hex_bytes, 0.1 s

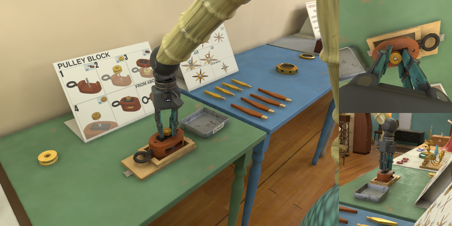R -15 473 719, 0 100 0, -98 0 -22, 28. Camera 569, -1 50 87, 100 1 0

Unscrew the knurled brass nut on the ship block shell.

8008008007FF7FF7EEFFF
